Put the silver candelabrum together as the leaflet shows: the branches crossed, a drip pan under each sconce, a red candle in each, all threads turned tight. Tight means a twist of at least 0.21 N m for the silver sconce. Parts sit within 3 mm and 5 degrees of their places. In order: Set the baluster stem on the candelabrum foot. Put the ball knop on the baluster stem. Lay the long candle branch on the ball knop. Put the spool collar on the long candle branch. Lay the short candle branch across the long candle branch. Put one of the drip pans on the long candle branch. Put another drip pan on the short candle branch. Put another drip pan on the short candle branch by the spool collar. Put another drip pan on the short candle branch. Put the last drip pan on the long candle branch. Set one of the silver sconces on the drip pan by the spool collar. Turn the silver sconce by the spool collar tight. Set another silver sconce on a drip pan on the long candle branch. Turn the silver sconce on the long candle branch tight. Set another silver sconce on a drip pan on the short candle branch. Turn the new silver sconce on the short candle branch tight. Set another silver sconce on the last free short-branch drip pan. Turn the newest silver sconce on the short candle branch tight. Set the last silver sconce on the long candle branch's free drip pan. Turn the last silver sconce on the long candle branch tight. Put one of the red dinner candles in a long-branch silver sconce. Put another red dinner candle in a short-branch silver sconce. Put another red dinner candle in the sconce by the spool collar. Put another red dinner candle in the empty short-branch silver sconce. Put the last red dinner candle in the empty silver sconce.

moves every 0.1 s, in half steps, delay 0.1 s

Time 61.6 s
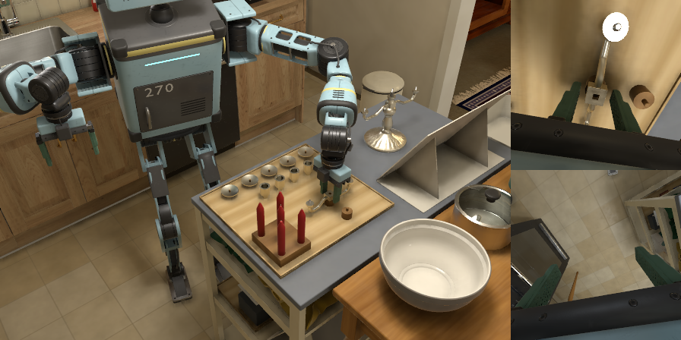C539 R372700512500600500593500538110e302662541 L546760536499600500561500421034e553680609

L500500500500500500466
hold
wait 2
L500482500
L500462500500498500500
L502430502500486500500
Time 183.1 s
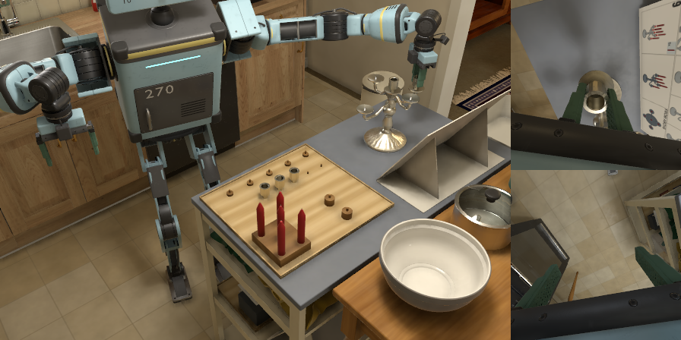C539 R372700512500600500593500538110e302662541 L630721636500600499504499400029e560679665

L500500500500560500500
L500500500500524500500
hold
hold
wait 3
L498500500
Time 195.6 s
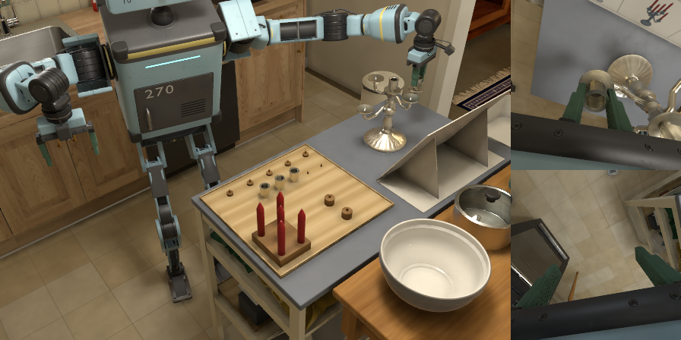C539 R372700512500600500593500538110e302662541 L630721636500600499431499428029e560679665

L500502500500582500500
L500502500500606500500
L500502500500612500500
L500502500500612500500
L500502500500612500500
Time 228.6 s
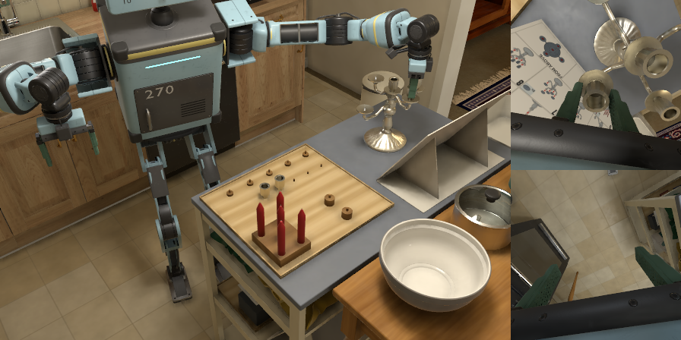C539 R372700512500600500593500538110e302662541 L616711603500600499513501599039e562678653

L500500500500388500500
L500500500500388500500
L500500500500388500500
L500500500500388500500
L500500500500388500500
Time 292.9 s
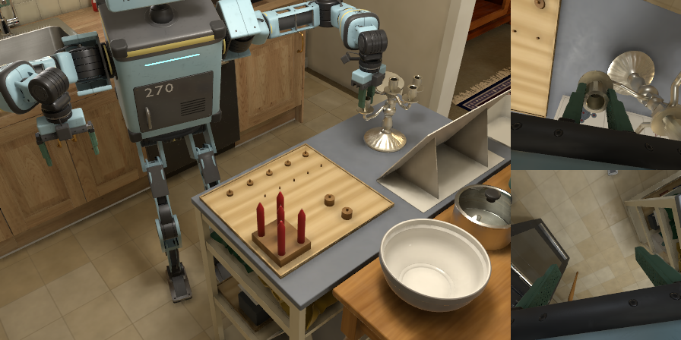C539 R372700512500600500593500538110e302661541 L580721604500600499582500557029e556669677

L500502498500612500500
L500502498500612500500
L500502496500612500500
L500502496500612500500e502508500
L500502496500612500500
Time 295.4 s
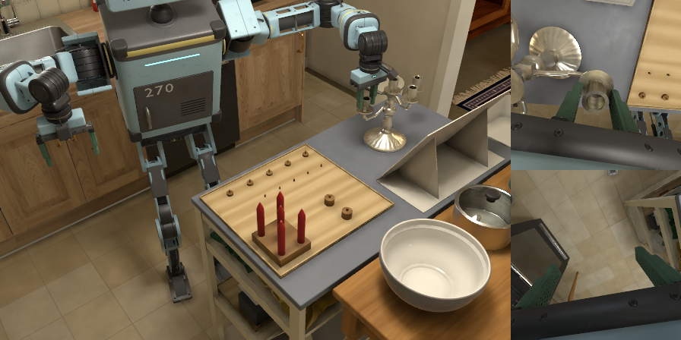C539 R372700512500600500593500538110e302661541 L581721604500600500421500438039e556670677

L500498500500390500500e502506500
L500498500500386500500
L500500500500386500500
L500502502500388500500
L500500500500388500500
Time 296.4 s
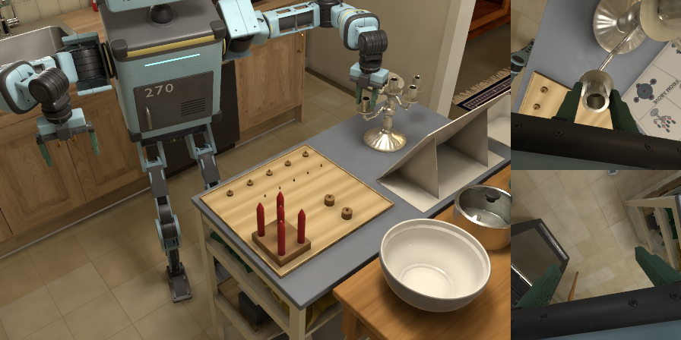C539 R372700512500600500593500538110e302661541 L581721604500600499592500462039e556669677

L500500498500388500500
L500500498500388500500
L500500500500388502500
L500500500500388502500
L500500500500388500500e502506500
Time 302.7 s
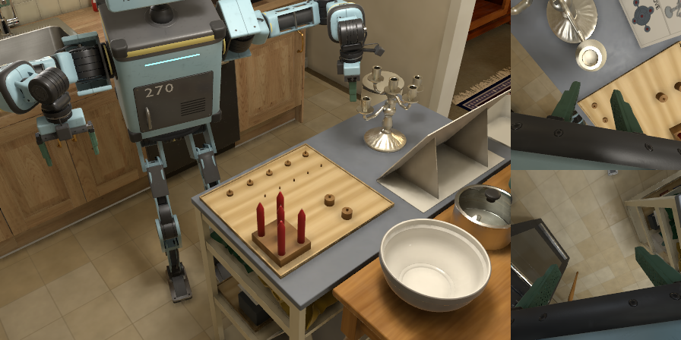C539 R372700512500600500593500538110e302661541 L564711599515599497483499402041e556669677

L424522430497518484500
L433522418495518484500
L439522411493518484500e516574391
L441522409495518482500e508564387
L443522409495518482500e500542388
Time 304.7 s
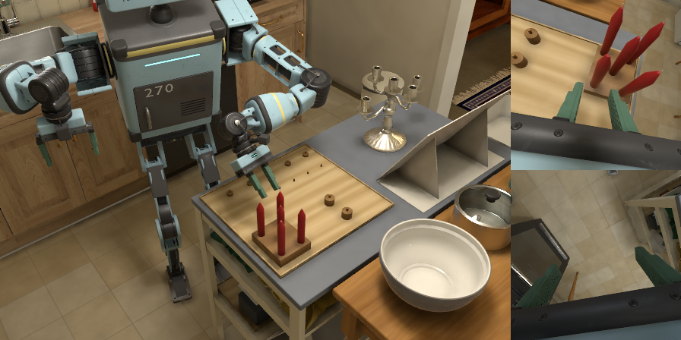C539 R372700512500600500593500538110e302661541 L503739515547572449427500432038e537697591

hold
hold
hold
L509516489
L519530479
L525538475
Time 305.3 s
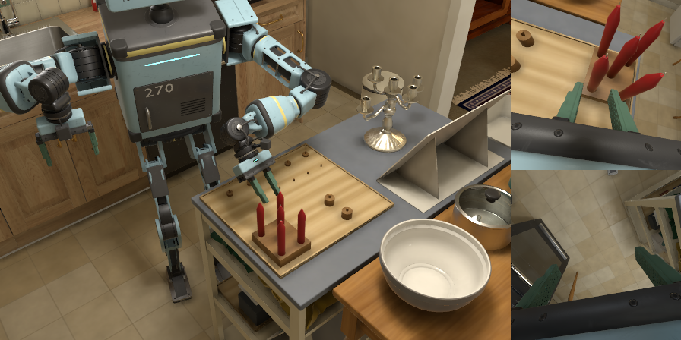C539 R372700512500600500593500538110e302661541 L504742512547571448426499432038e537698592

L526538472
L523532477
L517524483
L508512492
L502504498
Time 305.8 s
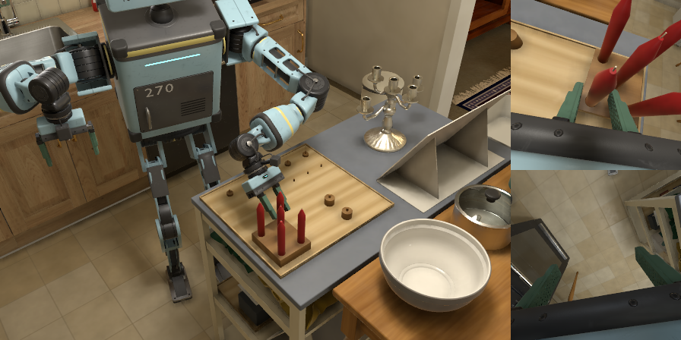C539 R372700512500600500593500538110e302661541 L510750507547571448426499432038e536701592

hold
L500500500500500500462
hold
hold
hold
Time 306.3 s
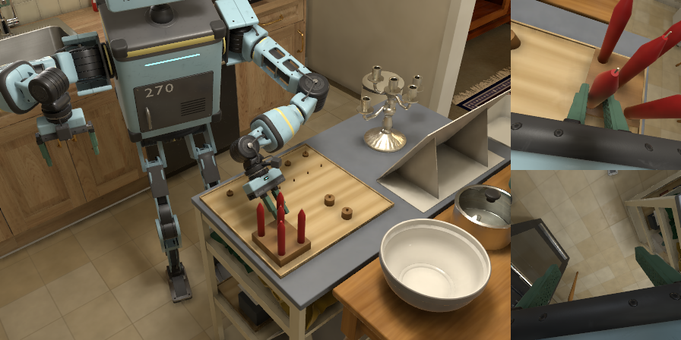C539 R372700512500600500593500538110e302661541 L510750506547571448426499432020e536701592

hold
hold
L500460500
L502422502
L515408515500496500500e522450505
L530416532500492500500
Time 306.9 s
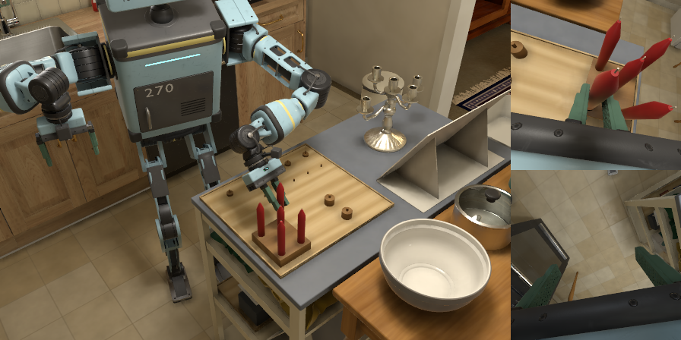C539 R372700512500600500593500538110e302661541 L511737508548571448427499432020e538695592

L545424550500490500500
L558436565502488500500
L566444574500488500500
L571452578500488500500
L573458580502488500500
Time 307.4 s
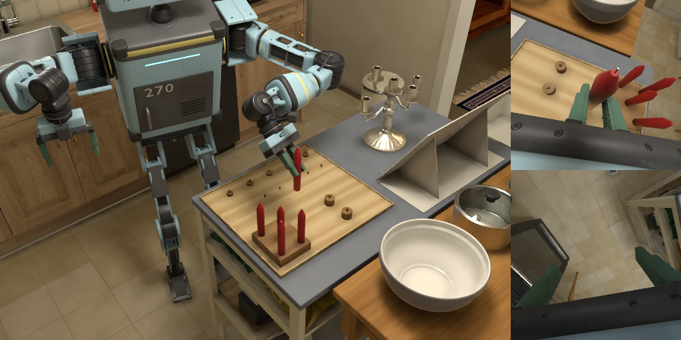C539 R372700512500600500593499538110e302661541 L524722523552571452433499426020e548687602

L573462580502488500500
L573466582500488500500
L573466582500488500500
L571466582500488500500
L571464580500488500500
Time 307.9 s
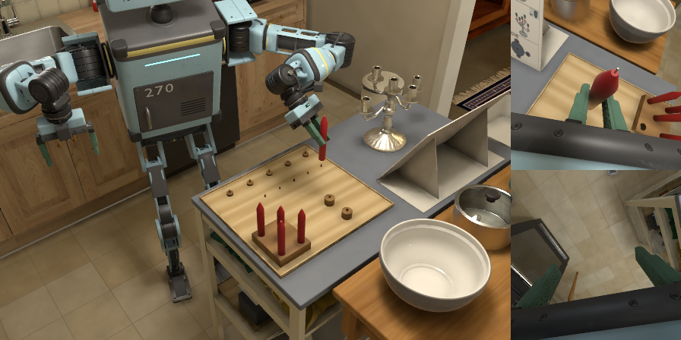C539 R372700512500600500593499538110e302661541 L544712544557571458441499419020e559682626

L573466580502488500500
L573466580502488500500
L571466582500488500500
L571466582500488500500
L573464582500490500500
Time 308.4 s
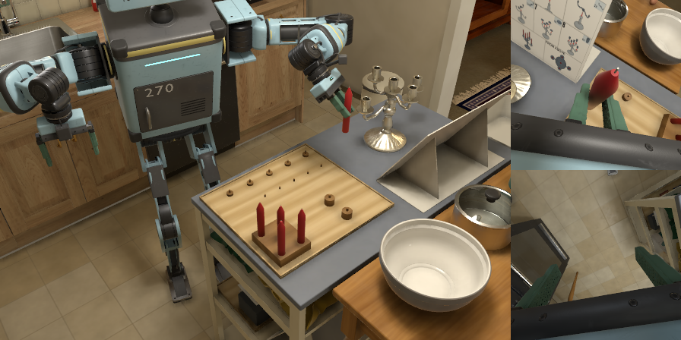C539 R372700512500600500593499538110e302661541 L565701569561571465451499413020e561675658

L573464580500490500500
L571466582500488500500
L571466582500488500500
L573466582500488498500e472494572
L573464582500488498500e471500562
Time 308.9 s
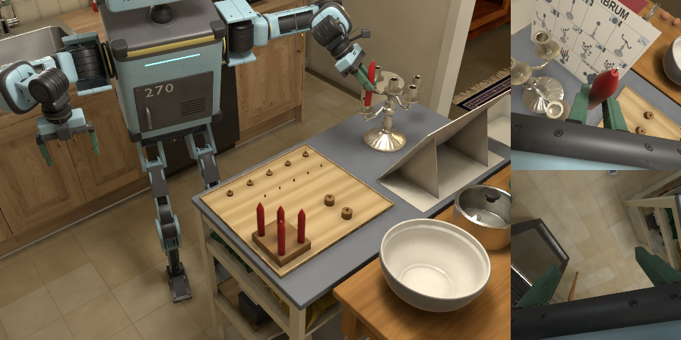C539 R372700512500600500593500538110e302661541 L585692590565571472460499408020e554672681

L571466582500488500500
L571466582500488500500
L571470582500488500500
L573474582500490500500
L573482584500490500500e478502531
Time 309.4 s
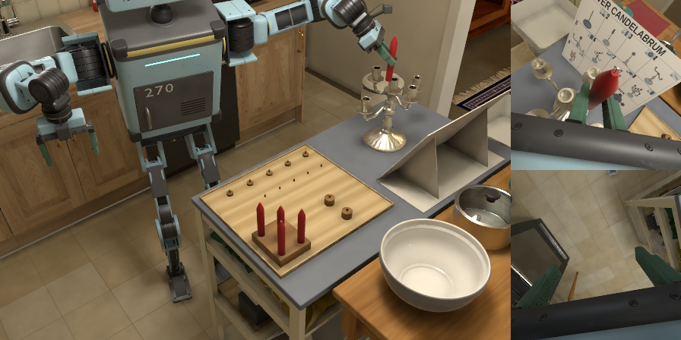C539 R372700512500600500593500538110e302661541 L604684612567571478470499405020e547671694

L571494584502488500500e480508529
L564516574500488498500e480506527
L552536561500490498500e479502525
L532546538500494500500e483504521
L513544517500496500500
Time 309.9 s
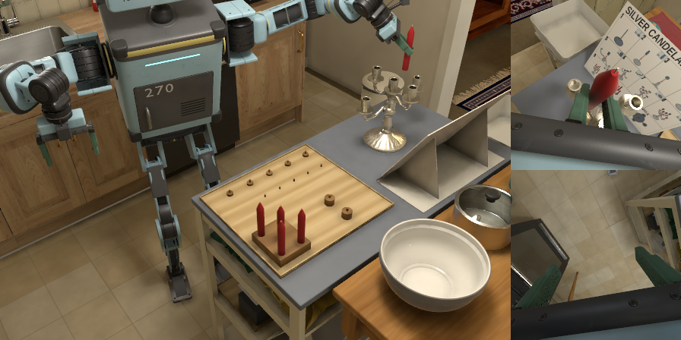C539 R372700512500600500593500538110e302661541 L619689630569571484479499402020e542673701

L504526506
L500510500
L500500498500498500500
hold
L500500500500500500500
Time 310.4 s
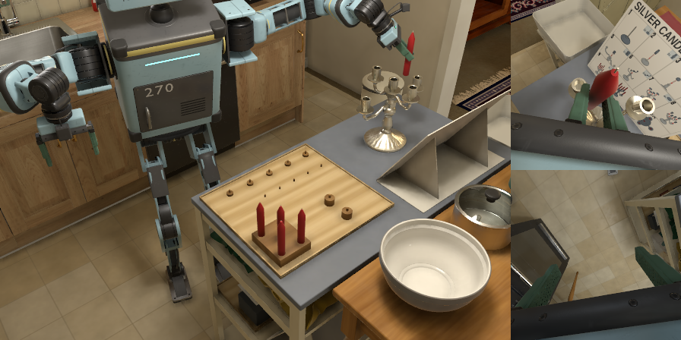C539 R372700512500600500593500538110e302660541 L620692631569571486481499402020e541673701

L502500502
L517502509
L535506514
L549512519
L551514521
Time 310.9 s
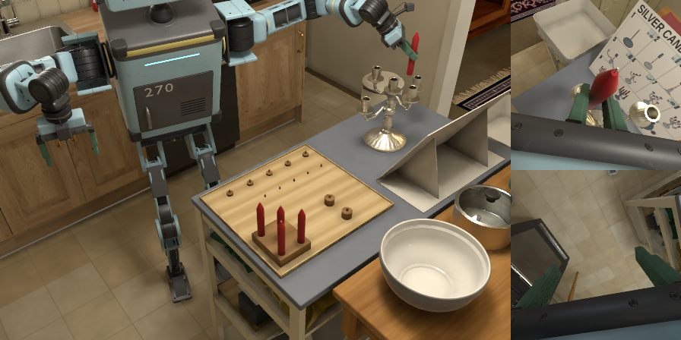C539 R372700512500600500593500538110e302660541 L625693633569571485480499402020e542672701

L537516518
L521518511
L510512503
hold
hold
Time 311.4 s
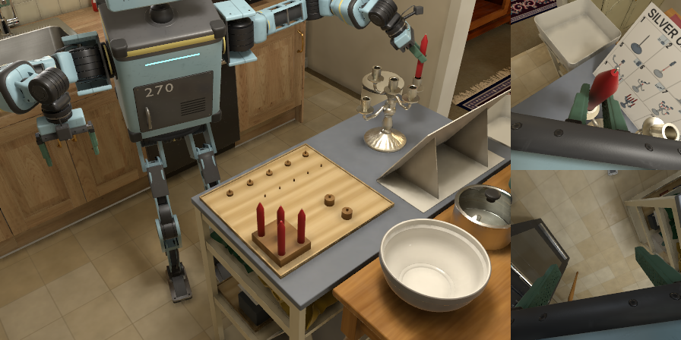C539 R372700512500600500593500538110e302660541 L632697636569571485480499402020e543672699

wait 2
L500502500
L500506500
L500508500
L498510500e500508500
L498512500
L500512500
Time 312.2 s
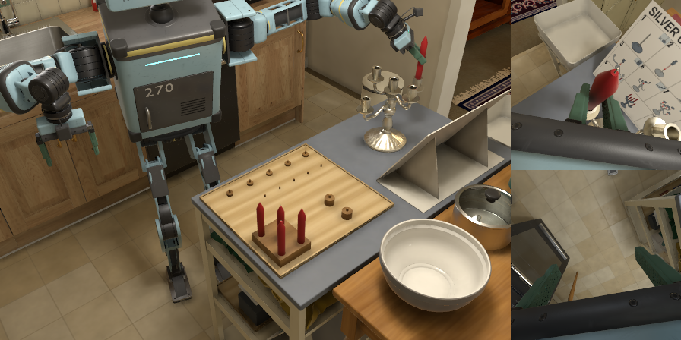C539 R372700512500600500593500538110e302661541 L632699636569571485480499402020e542673700

L500510500
L500512500
L500512500
L500512500
L500512500
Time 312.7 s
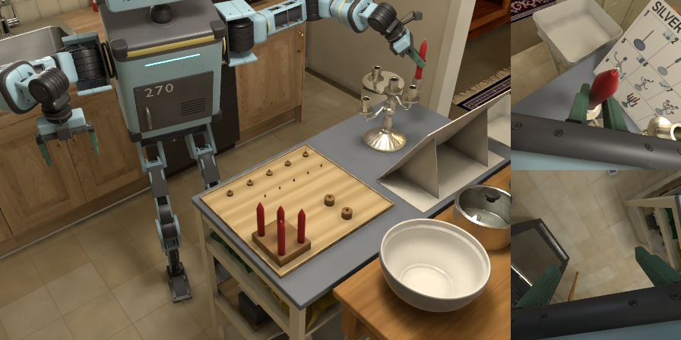C539 R372700512500600500593500538110e302661541 L632702636569571485480499402020e542673700

L500510500
L500510500
L500512500
hold
hold
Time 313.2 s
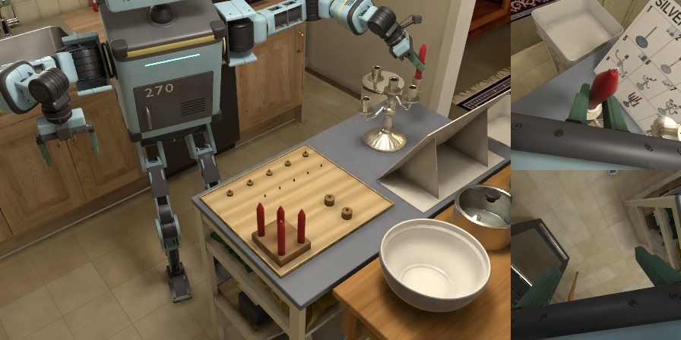C539 R372700512500600500593500538110e302661541 L632705636569571485480499402020e542673700

L500502500500500500518
hold
hold
hold
hold
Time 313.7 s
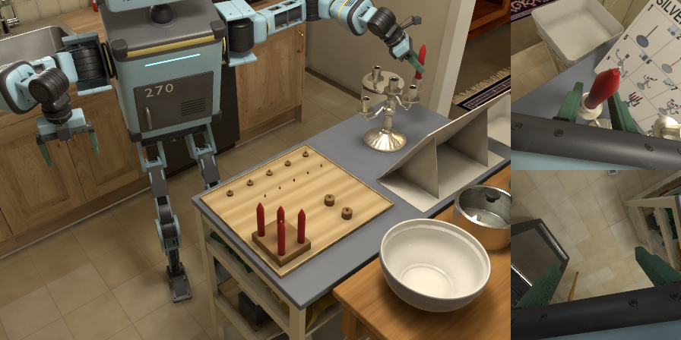C539 R372700512500600500593500538110e302661541 L632706636569571485480499402038e542673700

hold
L482482503500502500500
L460464504500504500500
L438448502500506500500e474500530
L422442494500508500500e474502528
L411450481500508500500e477500521
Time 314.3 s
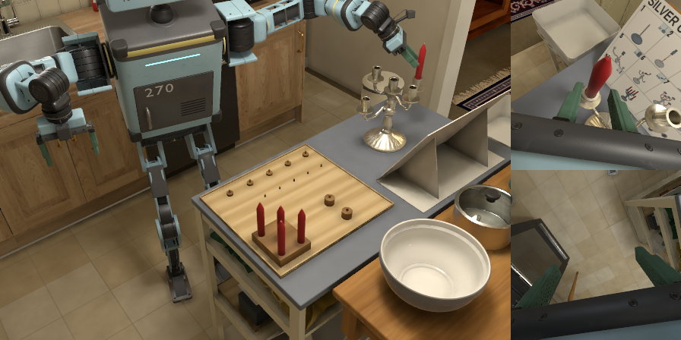C539 R372700512500600500593500538110e302661541 L624699636569571483478499403038e538673704

L408466465500508502500e485502515
L411486447500510502500e500500498
L416506431500510500500e510498491
L421518422500508500500e523496477
L425518418500508502500e534498466
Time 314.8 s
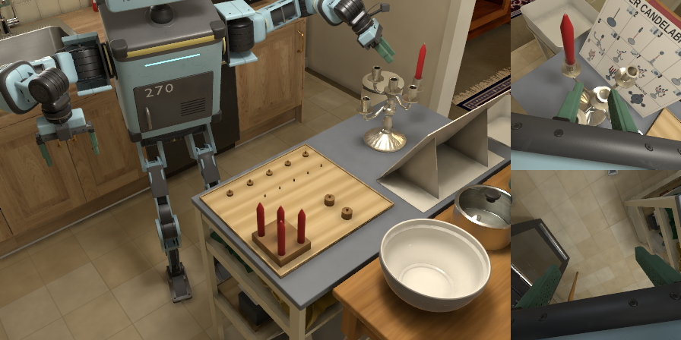C539 R372700512500600500593500538110e302661541 L598692624567570478469499405038e537672706

L427518418500510502500e540498456
L427518418500510500500e543500447
L427520418500508500500
L429518416500508500500
L429518416500510502500
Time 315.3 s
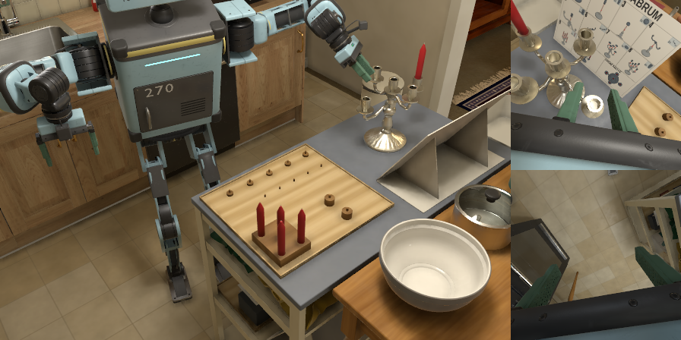C539 R372700512500600500593500538110e302661541 L581697604566571473462499407038e546672695

L429518416500510502500
L429518418500508500500
L427518418500508500500
L425518420500508500500
L423516422500510500500
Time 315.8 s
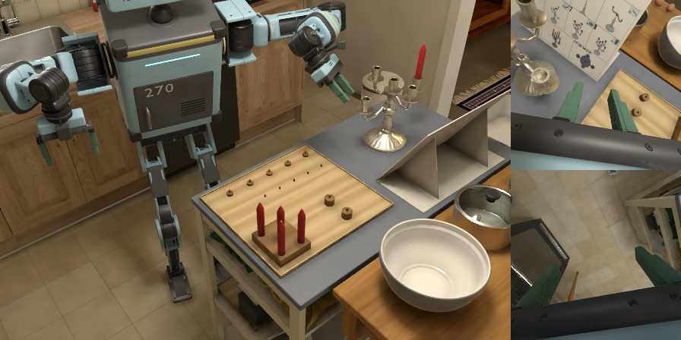C539 R372700512500600500593500538110e302661541 L561702582563571468455499411038e559674669

L420518426500510500500e511508381
L420518428500508500500
L418516429500508500500
L416520431500510500500
L414518433500510500500e475492385
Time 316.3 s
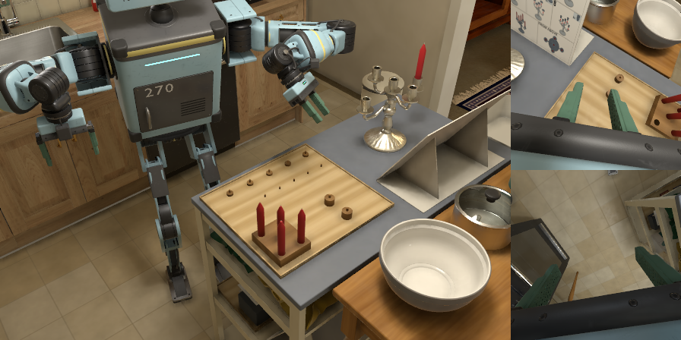C539 R372700512500600500593500538110e302661541 L540706562560571463448499415038e561677636

L412518435500508500500e468466388
L410516437500508500500e460452394
L408516439500510502500e448448399
L408518441500510502500e442446405
L410520441500510500500e435452410
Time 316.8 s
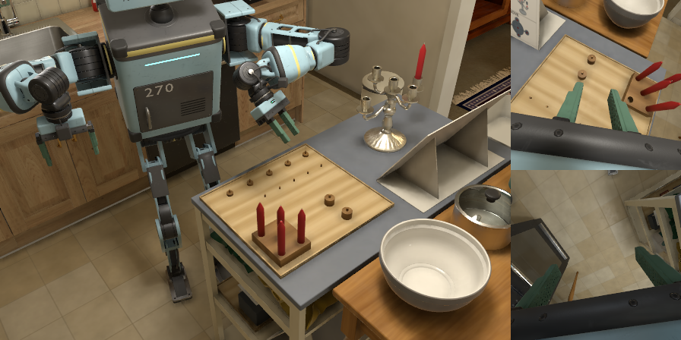C539 R372700512500600500593500538110e302661541 L513712543556571458440500420038e548666601

L414522437500508500500e431472416
L416526435500508500500e429498422
L424536432500510502500e432518432
L434544428500510502500
L450554423500510500500
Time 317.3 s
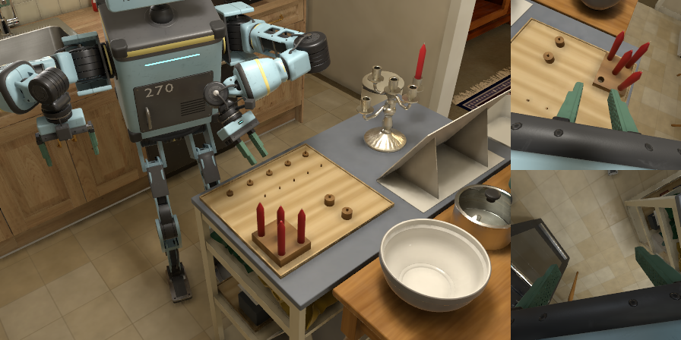C539 R372700512500600500593500538110e302661541 L493718527554571454435500424038e533664584

L467562422498510500500
L492568426498510500500
L510568437500508500500
L521556453500508500500e498542498
L522540469
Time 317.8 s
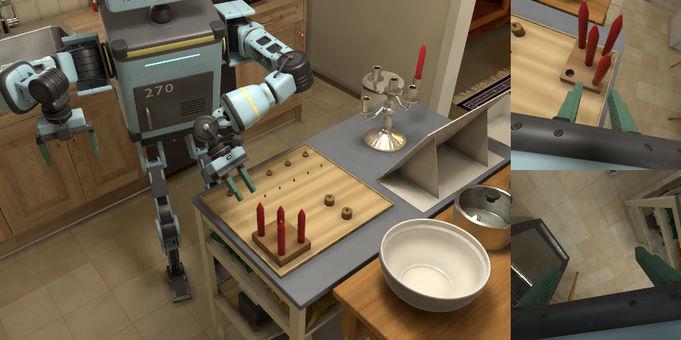C539 R372700512500600500593500538110e302661541 L487736506550571450429500429038e521677575

L515522485
hold
hold
hold
L511514489
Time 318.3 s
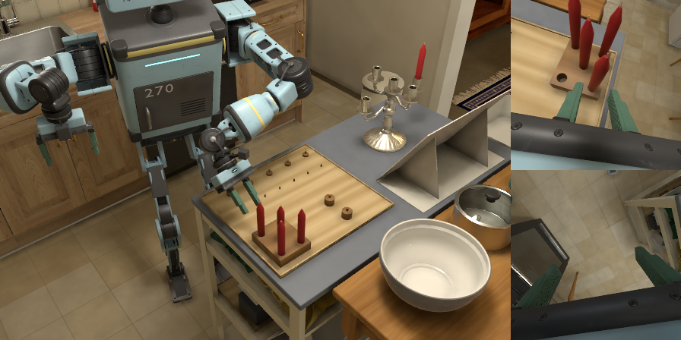C539 R372700512500600500593500538110e302661541 L489740503549571449428500431038e522679575

L519530479
L525538475
L527538474500502500500
L523532477
L515524483
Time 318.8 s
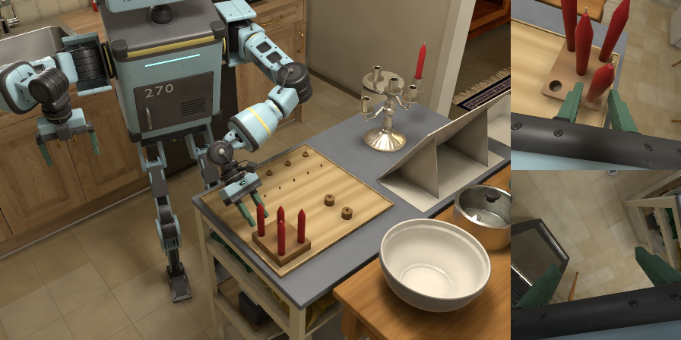C539 R372700512500600500593500538110e302661541 L495749497549571449428500431038e521684575

L508510492
L502504498
hold
L500500500500500500462
hold
hold
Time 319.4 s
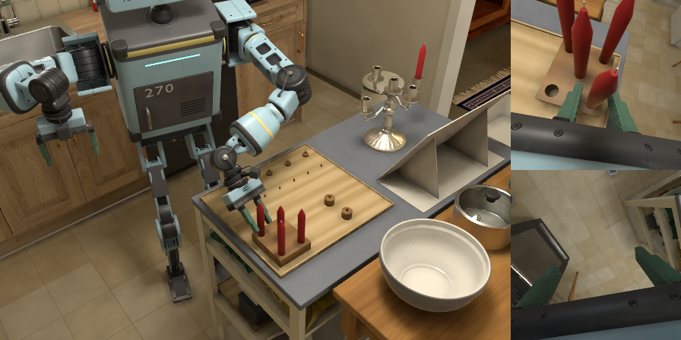C539 R372700512500600500593500538110e302661541 L496750496549571449428500431025e521685575

hold
hold
hold
L500462500
L502422502
L515404511500496502500
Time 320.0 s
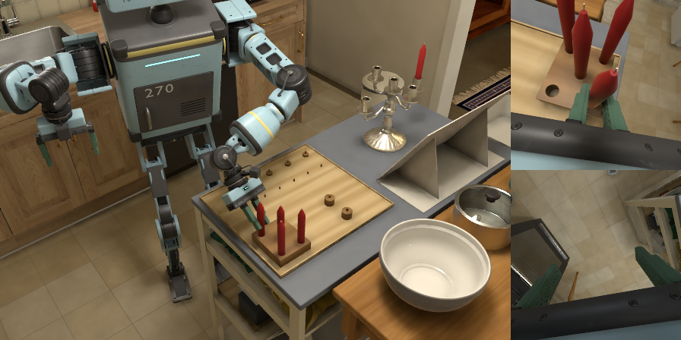C539 R372700512500600500593500538110e302661541 L496745496548571449427500431020e522681576

L530412526500494502500e535444522
L548422541500494500500
L561430555500492498500
L570442562500492500500
L574448564500492500500
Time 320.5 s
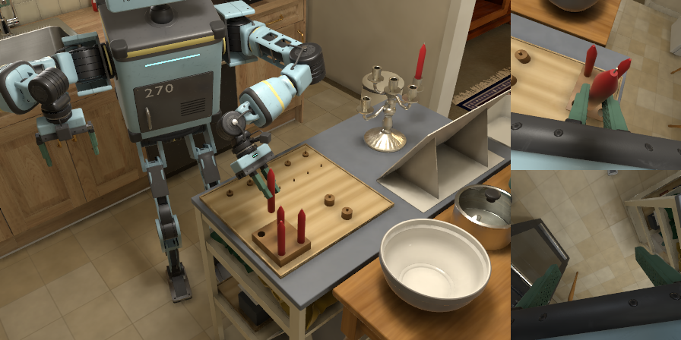C539 R372700512500600500593500538110e302661541 L507723506551571451431499427020e536668587

L576454566502492500500
L578456568502492500500
L578458570500492500500e555476585
L578460570500494500500e547478585
L578460568502494500500
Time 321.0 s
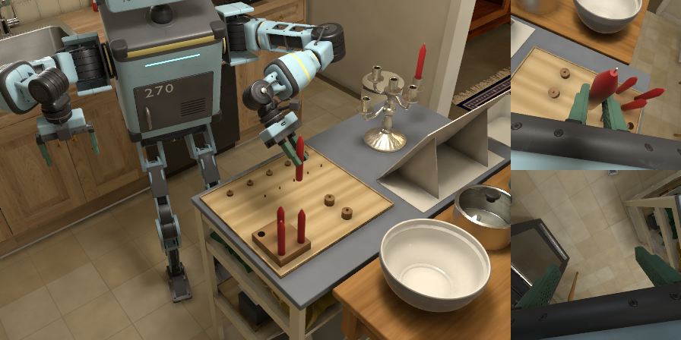C539 R372700512500600500593499538110e302661541 L528711524554571454436499423020e551662608

L576462568502492500500
L576458568500492500500
L578460568500492500500
L578460568500492500500
L576458568500492498500
